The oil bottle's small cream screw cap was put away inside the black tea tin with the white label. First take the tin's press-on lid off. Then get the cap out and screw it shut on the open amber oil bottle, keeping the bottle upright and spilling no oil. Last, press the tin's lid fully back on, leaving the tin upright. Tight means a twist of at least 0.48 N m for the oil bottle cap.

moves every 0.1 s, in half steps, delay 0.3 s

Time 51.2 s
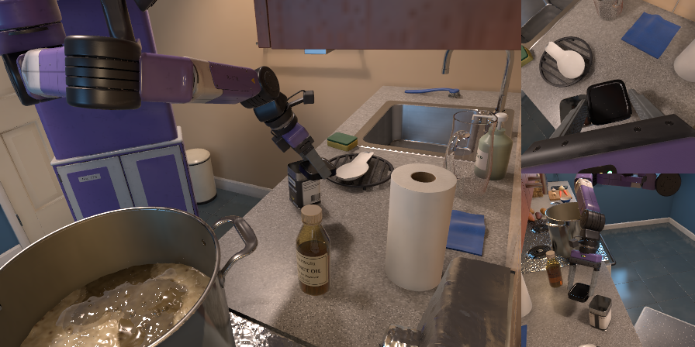C527 R528611461548586519533502406081e442525387

R483508546505498510500
R490512523
R491512510501500501500
R489508506
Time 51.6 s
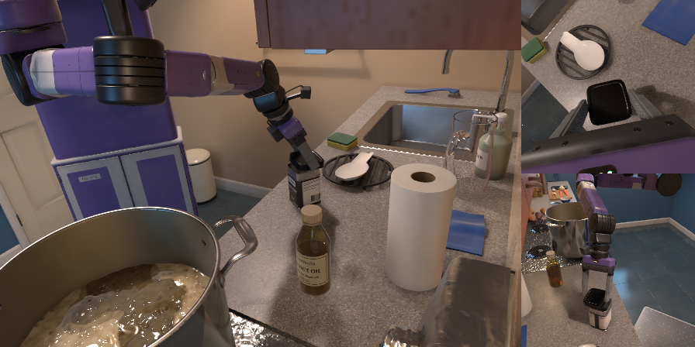C527 R523612478538589523533510406081e449527394

R490504505500500497500
R492500503498500493500
R493502502495500490500
R494504500492500488500e501500501
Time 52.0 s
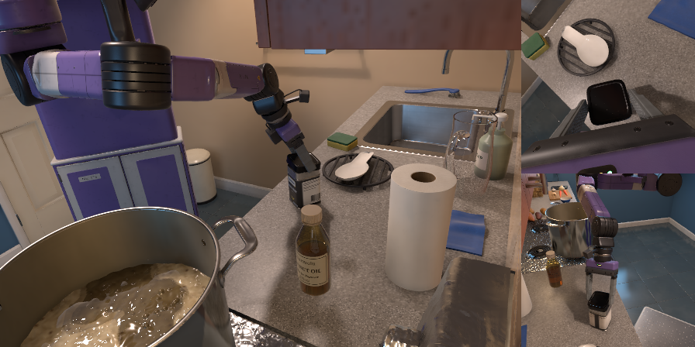C527 R521615480537590524533511406081e451529395

R497506500492500485500
R499504501492500485500
R500506500495500490500
R501508499498500496500
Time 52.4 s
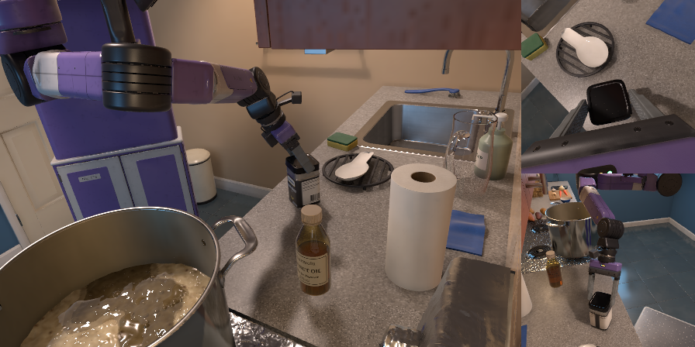C527 R520616480545587520534504406081e451530395

hold
R499500501
hold
hold
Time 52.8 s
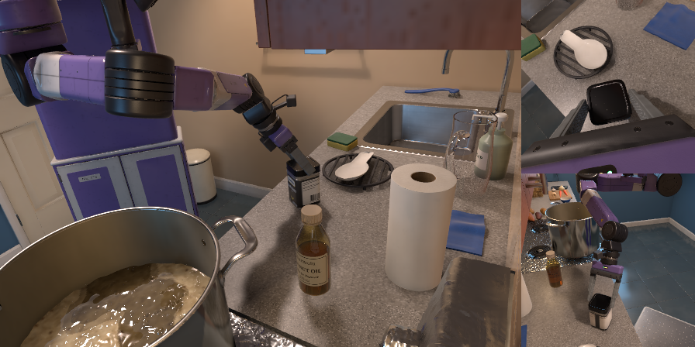C527 R521618480550585518534500406081e451532395

R497502500
R497506500
R500510500
R497512500
R497518500
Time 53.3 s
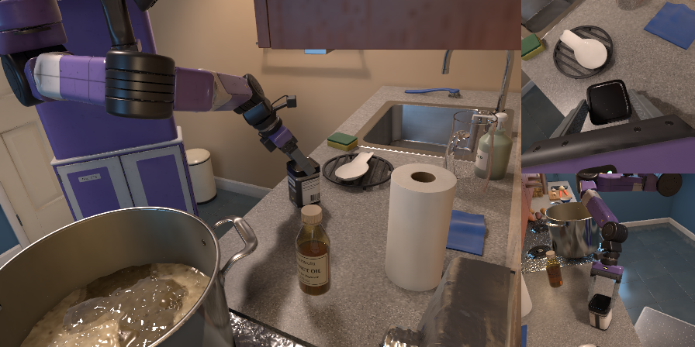C527 R521619480550585518534500406081e451533395

R500520500
hold
R499522499
hold
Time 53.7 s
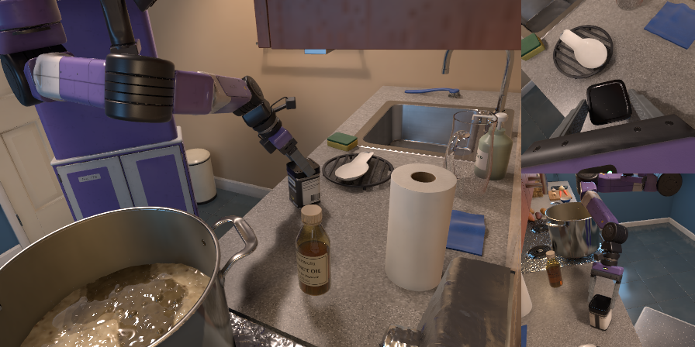C527 R521619480550584518534500406081e451534395

hold
R499512499
R499502499
R499494499
R499486499
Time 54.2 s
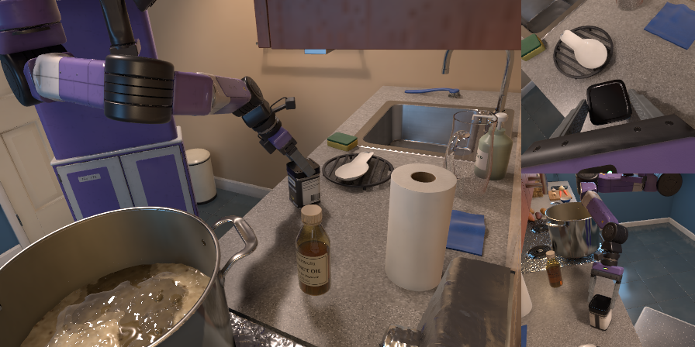C527 R521619480551584518534500406081e451534395

R499484501
hold
hold
hold
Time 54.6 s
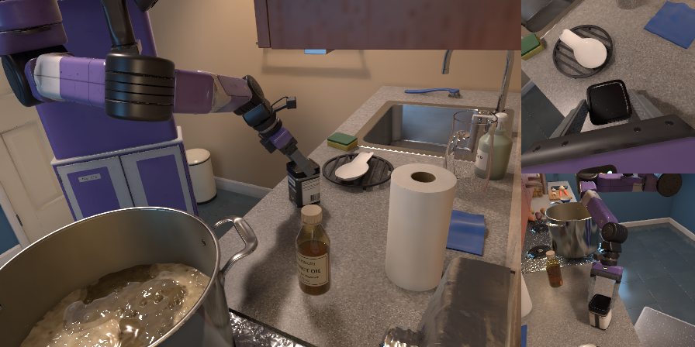C527 R521619480550585518534500406081e451533395

R497500500
R497502500
R497504500
R497504500e501500501
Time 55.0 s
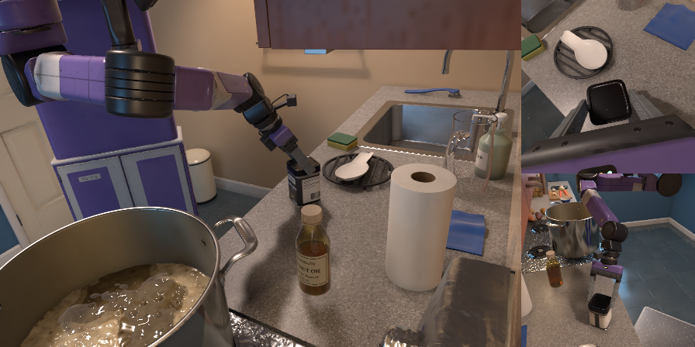C527 R521618480550585518534500406081e451532395

Re500498500
R497500500500500500521
hold
hold
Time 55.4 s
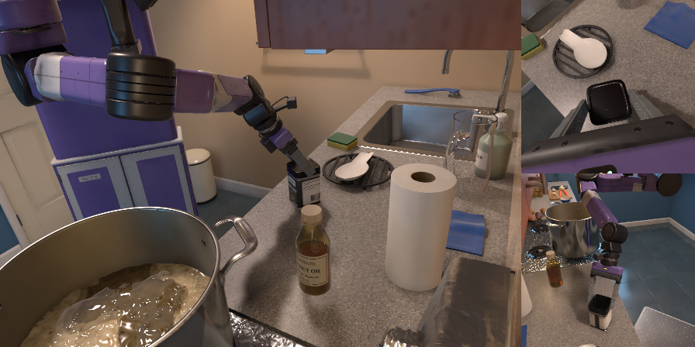C527 R521619480550585518534500406081e451533395

hold
hold
hold
R493482499
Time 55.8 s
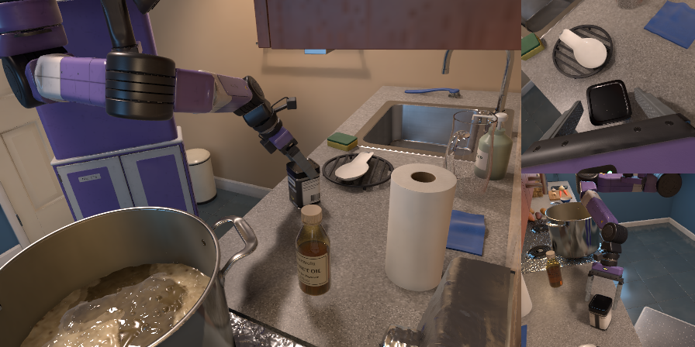C527 R521620480550585518534500406102e451533395

R486464495
R475438491
R467416489
R461406489
R464410489e469430486
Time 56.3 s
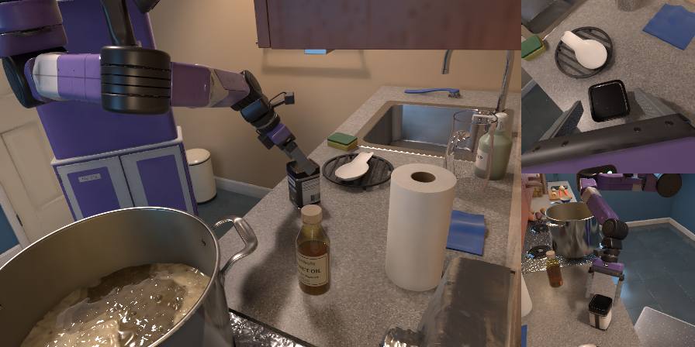C527 R519615479550585518534500406102e450531395

R473432492500500500500e474442490
R480456495
R489478498
hold
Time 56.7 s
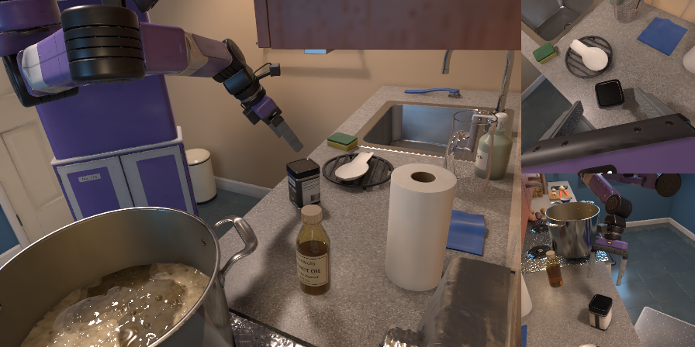C527 R512598477550585518534500406102e444516390

hold
R499498501
hold
hold
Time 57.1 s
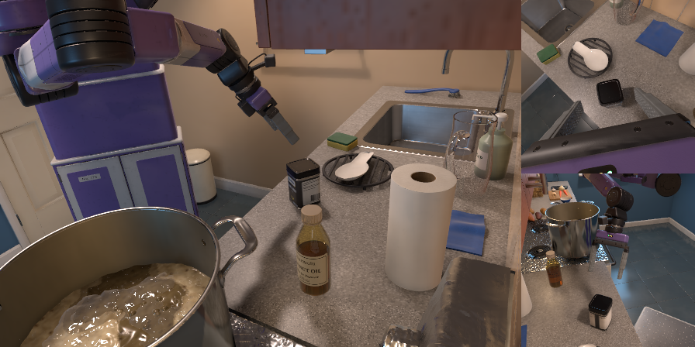C527 R510592476550585518534500406102e441512389

hold
hold
hold
hold
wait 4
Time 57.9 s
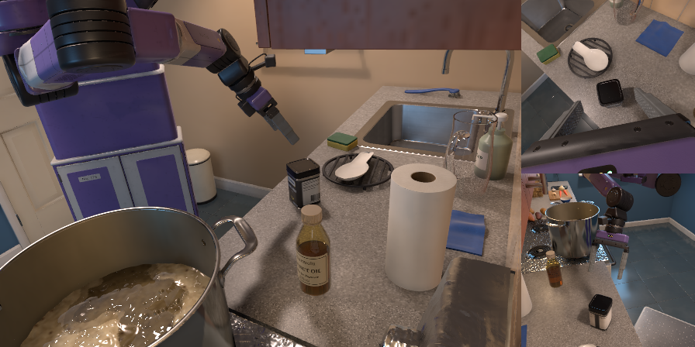C527 R510592476550585518534500406102e441512389

done
